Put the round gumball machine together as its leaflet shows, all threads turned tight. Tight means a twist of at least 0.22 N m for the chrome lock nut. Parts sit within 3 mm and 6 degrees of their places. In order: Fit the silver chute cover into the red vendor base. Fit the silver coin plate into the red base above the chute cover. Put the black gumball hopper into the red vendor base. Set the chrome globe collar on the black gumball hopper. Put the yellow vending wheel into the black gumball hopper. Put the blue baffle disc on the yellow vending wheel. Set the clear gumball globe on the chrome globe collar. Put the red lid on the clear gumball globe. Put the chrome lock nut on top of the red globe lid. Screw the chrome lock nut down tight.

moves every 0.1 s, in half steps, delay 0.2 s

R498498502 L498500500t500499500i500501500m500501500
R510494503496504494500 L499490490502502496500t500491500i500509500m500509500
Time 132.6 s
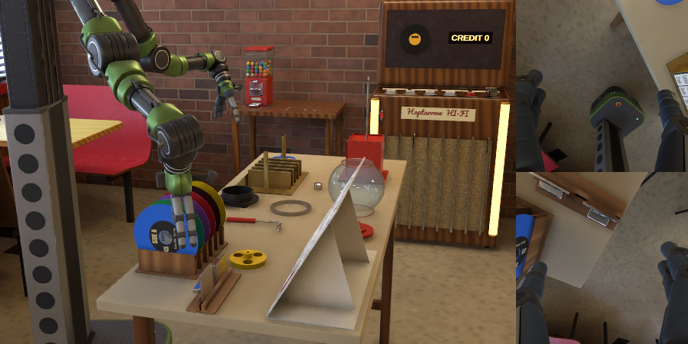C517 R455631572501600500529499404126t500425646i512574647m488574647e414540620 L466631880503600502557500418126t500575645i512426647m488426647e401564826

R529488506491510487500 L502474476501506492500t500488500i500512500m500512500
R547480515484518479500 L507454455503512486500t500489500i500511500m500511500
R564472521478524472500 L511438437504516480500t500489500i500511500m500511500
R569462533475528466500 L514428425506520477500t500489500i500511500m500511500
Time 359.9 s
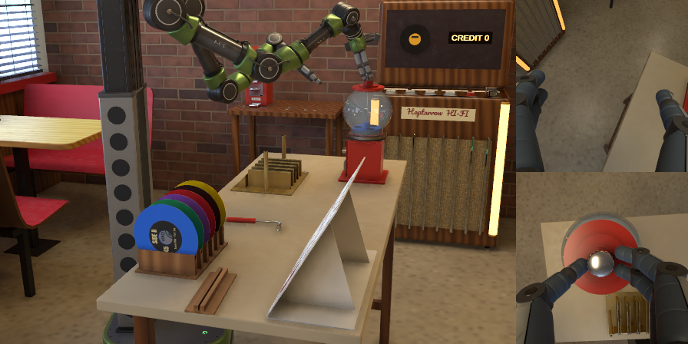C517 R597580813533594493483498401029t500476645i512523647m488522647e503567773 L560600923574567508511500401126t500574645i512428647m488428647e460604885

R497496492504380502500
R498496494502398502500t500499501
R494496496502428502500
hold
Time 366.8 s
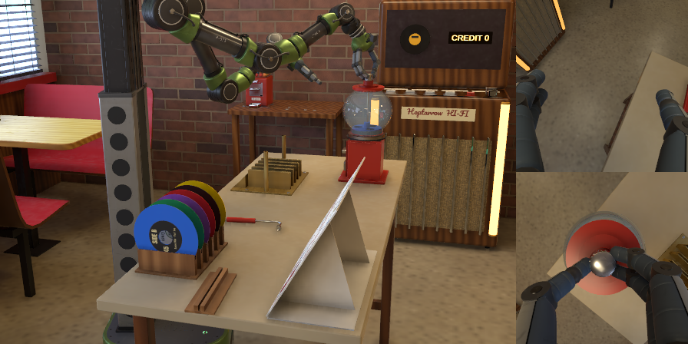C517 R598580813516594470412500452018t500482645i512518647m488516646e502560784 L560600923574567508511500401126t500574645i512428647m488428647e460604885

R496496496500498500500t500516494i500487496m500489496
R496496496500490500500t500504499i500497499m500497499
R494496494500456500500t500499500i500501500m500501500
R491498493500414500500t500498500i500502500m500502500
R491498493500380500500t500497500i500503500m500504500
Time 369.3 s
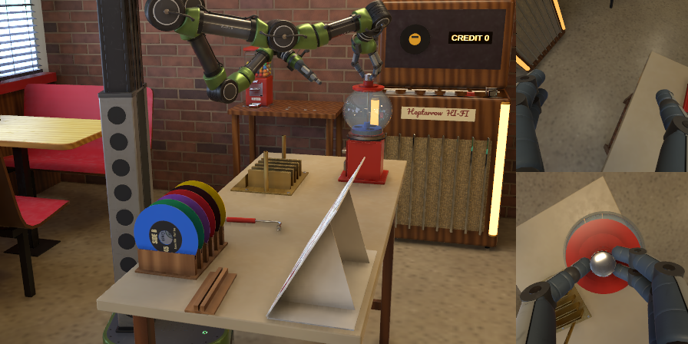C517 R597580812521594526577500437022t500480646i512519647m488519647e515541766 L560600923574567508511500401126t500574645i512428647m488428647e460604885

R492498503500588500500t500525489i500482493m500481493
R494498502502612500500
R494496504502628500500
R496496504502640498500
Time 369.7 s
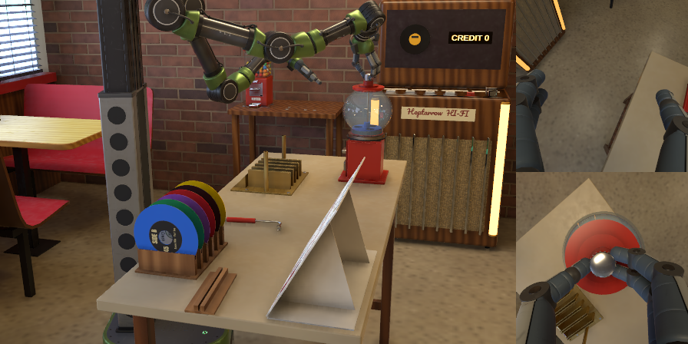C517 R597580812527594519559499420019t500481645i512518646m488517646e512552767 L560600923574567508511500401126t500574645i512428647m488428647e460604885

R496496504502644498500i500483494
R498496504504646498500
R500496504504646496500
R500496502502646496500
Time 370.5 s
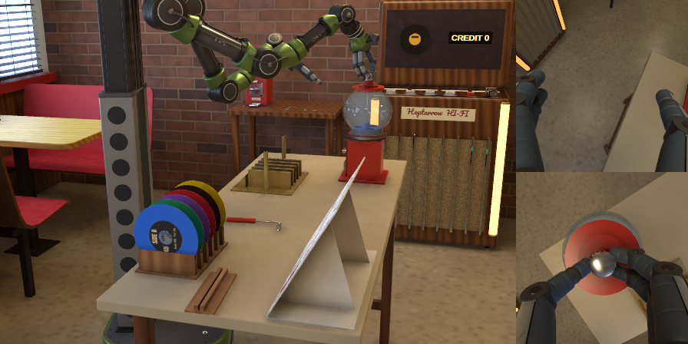C517 R598581813521594474426499433018t500482644i512517646m488516646e501564781 L560600923574567508511500401126t500574645i512428647m488428647e460604885

hold
hold
hold
hold
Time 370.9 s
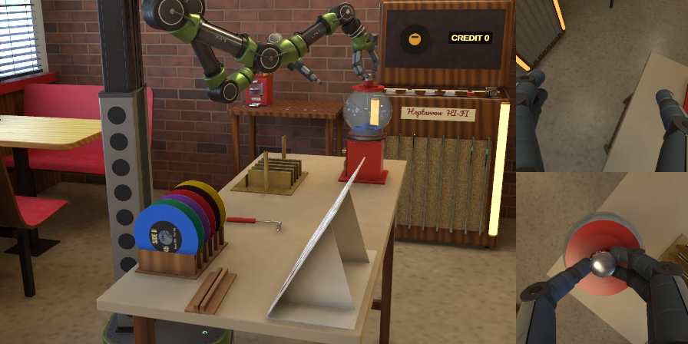C517 R598581813516594470412499452018t500482644i512517646m488516646e502560785 L560600923574567508511500401126t500574645i512428647m488428647e460604885

R496496496t500515494i500489496m500489496
R496496496500492500500t500504499i500497499m500497499
R494496494500456500500t500499500i500501500m500501500
R492498495500414500500t500498500i500502500m500502500
R491498493502380500500t500497500i500503500m500503500
R491498491502362500500m500503500
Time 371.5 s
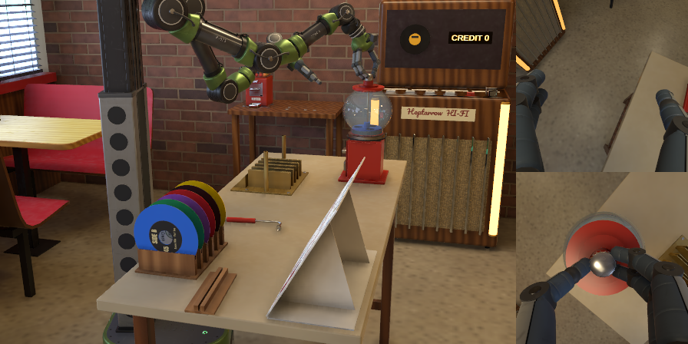C517 R598580813517594470415499448021t500480645i512519646m488517646e501561784 L560600923574567508511500401126t500574645i512428647m488428647e460604885

R493500490502356500500t500499499i500502500
R493498492502352500500
R496500494504352500500t500500499
R496498494504354500500
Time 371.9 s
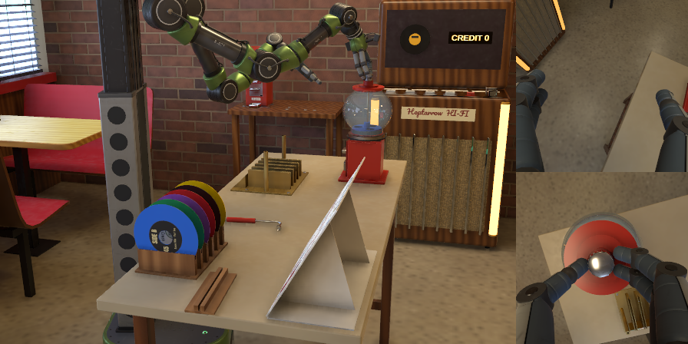C517 R597580813531594486464498407028t500476645i512521646m488520646e502567775 L560600923574567508511500401126t500574645i512428647m488428647e460604885

R498496494504366502500
R497496492504380502500i500501500m500502500
R498496494504396502500t500500501
R494496496504428502500t500499501i500502500m500502500
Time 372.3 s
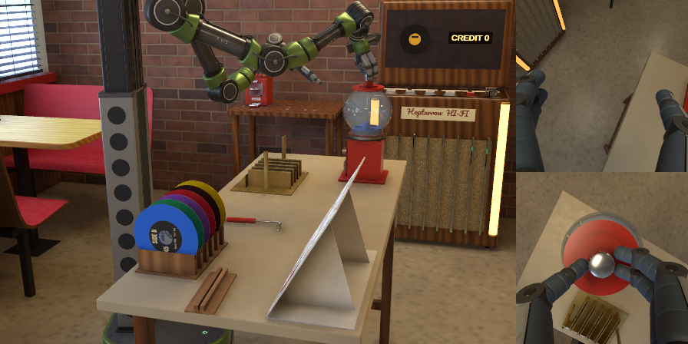C517 R598581812532594512539498408028t500476644i512522646m488521646e509559768 L560600923574567508511500401126t500574645i512428647m488428647e460604885

R492496497502458502500i500501500
Ri500501500m500501500
hold
hold
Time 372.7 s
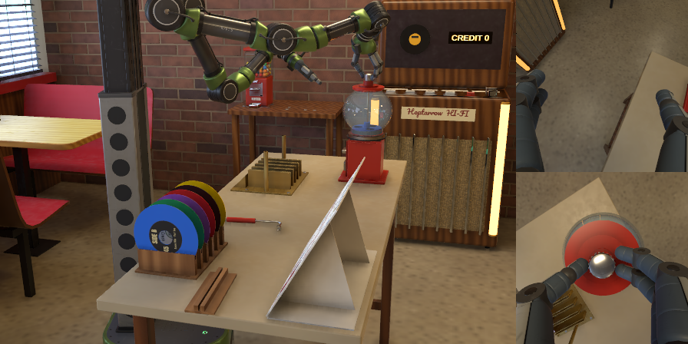C517 R598580812522594526576500435030t500476645i512523646m488523646e515543767 L560600923574567508511500401126t500574645i512428647m488428647e460604885

hold
Rt500503500i500496500m500497500
R496498496500502500500t500510500i500489500m500490500
Rt500505499i500496499m500496499
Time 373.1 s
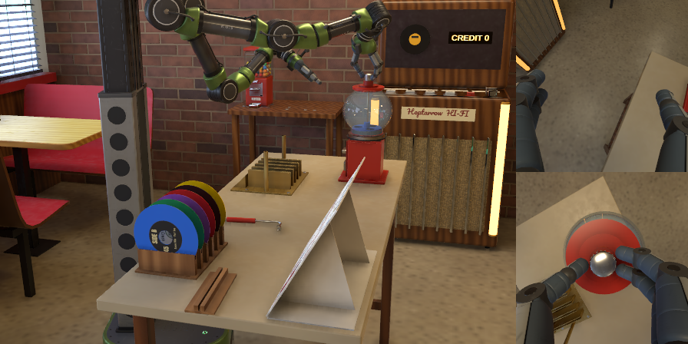C517 R597580812521594526578500437031t500476645i512524646m488523646e515541767 L560600923574567508511500401126t500574645i512428647m488428647e460604885

R496498498500508498500t500499500i500498500m500499500
R496498498500532498500t500506498i500495498m500496499
R494498500500560498500t500516494i500487496m500489497
R492498501500588500500t500525489i500482493m500482493
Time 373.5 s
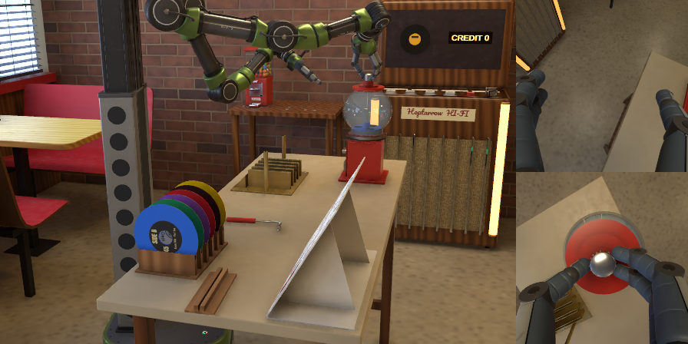C517 R598580812522594526576500435024t500478645i512519647m488519646e515541767 L560600923574567508511500401126t500574645i512428647m488428647e460604885

R492498503502612500500t500524489i500483493m500482493
R492496503502628500500
R494496504502640498500
R496496504502644498500
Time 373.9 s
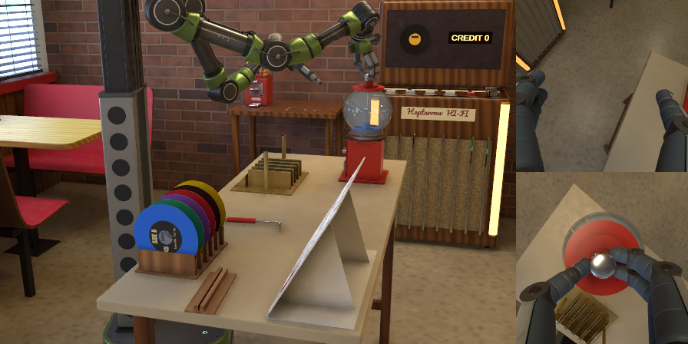C517 R598581813531594512539499408019t500481644i512517646m488518646e510557768 L560600923574567508511500401126t500574645i512428647m488428647e460604885

R496496504502646498500
R498496504502646496500
R500496502502646496500
R500496502502634496500
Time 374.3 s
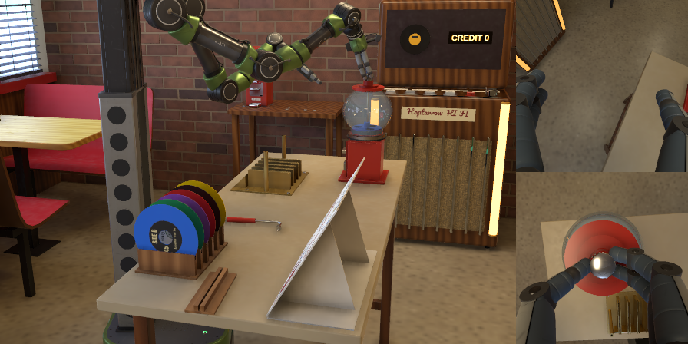C517 R598581813530594487465498406019t500481644i512517646m488518646e503566774 L560600923574567508511500401126t500574645i512428647m488428647e460604885

R500494500500594496500
R498494500500554496500
hold
hold
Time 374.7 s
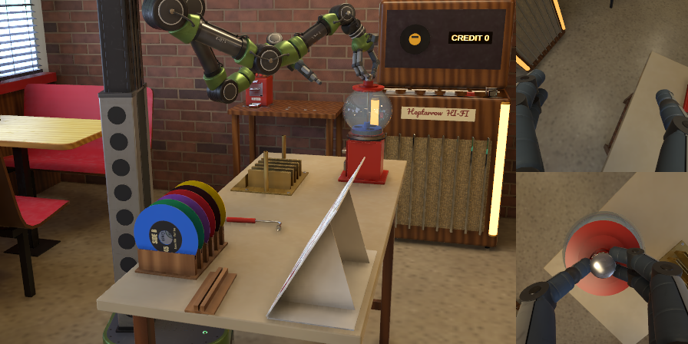C517 R598581813517594471415499447019t500481644i512517646m488518646e502562783 L560600923574567508511500401126t500574645i512428647m488428647e460604885

hold
hold
Rt500515494i500489496m500488496
R494496498500492498500t500504499i500497499m500497499
R494496498500456498500t500499500i500501500m500501500
